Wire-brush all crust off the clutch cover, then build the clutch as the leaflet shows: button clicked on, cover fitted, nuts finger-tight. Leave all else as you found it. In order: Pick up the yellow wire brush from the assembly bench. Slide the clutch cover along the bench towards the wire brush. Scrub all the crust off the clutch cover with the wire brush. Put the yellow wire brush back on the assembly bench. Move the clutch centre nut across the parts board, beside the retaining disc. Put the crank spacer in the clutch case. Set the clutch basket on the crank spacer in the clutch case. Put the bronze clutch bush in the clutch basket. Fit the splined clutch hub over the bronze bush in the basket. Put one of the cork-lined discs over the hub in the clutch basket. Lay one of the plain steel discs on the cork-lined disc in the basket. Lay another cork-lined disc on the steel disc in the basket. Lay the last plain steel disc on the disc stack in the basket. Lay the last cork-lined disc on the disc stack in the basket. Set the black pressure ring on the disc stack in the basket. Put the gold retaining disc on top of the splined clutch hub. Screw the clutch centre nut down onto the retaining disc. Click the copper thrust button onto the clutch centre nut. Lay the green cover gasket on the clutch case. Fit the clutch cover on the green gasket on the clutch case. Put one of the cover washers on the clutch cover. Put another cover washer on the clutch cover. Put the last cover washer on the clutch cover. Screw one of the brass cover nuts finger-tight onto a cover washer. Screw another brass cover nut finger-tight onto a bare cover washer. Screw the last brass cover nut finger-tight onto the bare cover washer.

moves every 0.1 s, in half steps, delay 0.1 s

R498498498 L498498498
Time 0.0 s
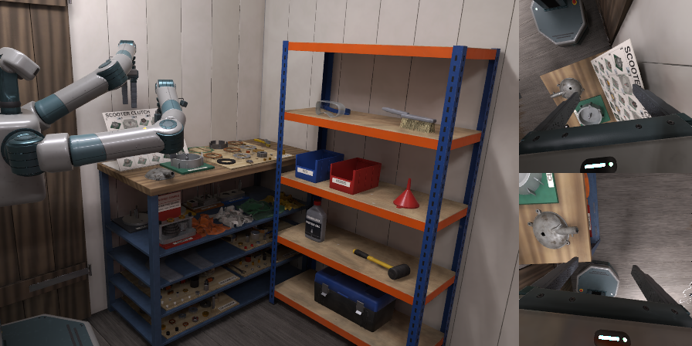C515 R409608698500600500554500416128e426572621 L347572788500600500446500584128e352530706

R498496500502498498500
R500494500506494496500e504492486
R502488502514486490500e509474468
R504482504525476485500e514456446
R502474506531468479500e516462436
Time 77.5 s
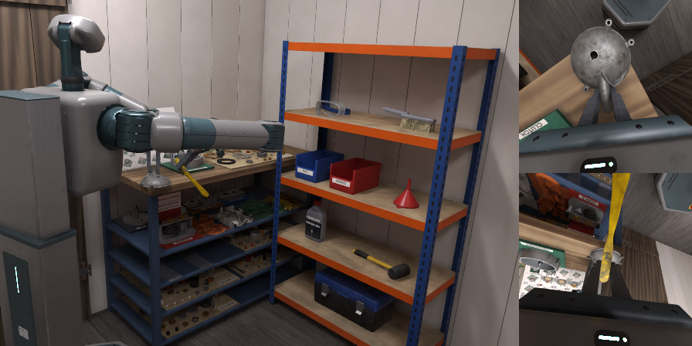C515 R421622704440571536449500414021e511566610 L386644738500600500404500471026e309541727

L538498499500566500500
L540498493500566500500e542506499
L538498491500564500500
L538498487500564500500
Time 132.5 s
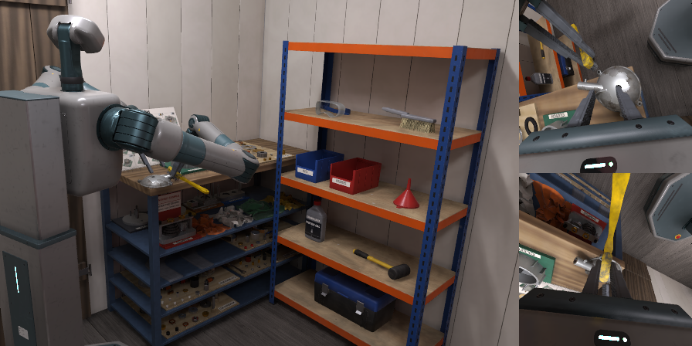C515 R414632710454586524458503409021e490600626 L394632724543590498422536449050e287537724

R502494490511508530500 L526502505531580521500e582480509
R502496492507506520500 L524502505527580521500e580488507
R500496494504502510500 L524500507525582521500e580490505
L522500505521582521500e578494503
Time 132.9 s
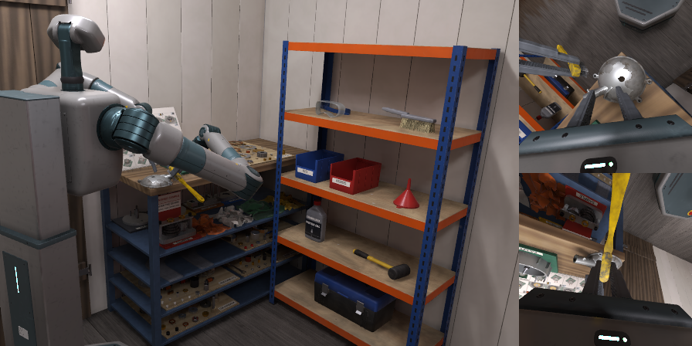C515 R415632709439573533453500412021e493609615 L399633725529596498404529501050e301534725

L522500505519584521500e574502502
R500498498 L524498505517584521500e574504500
L524498505513584518500e574506498
L524500505511582520500e574508496
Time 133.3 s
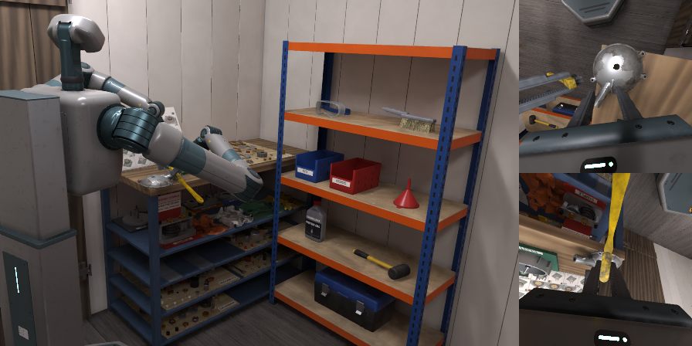C515 R414632709438571533452500412021e493610614 L403633726515599499416514553050e314533726

L522506505507578518500e568514496
L518514505505568516500e564518496
L512528504504546512500
L506538502504526506500
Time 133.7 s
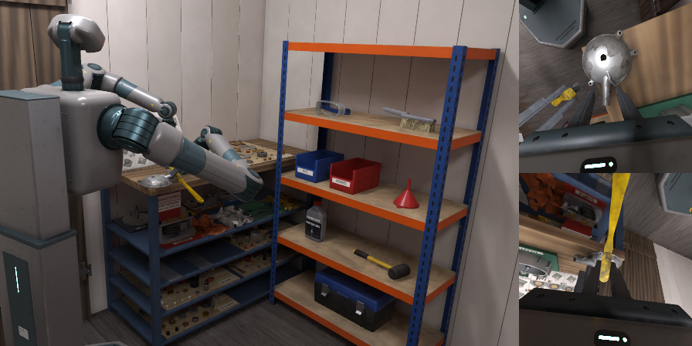C515 R415632709438571533452500412021e493610614 L407634728503600499451502587050e326534725

L502542498502512502500
L498538498
L498530498
L498520498
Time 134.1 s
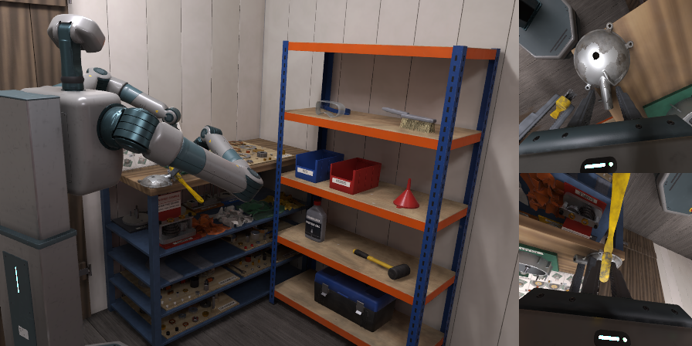C515 R415632709438571533452500412021e493610614 L408641728500600500462500592050e331539725

L500510498
L500502498500500500460
L500500498500500500460
L498498498500500500460
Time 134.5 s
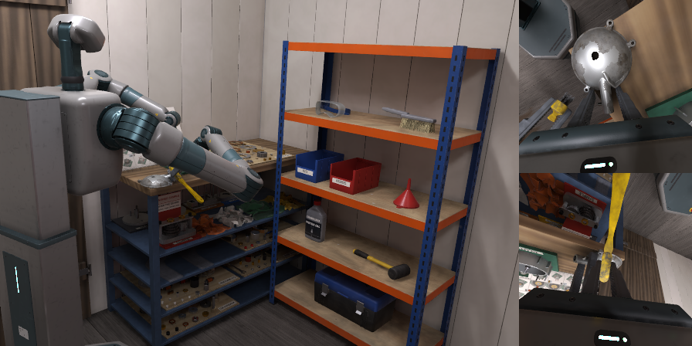C515 R415632709438571533452500412021e493610614 L408644728500600500462500592041e331540726

hold
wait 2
L498498502500494500500
L496498506500486500500
L494498510500482500500
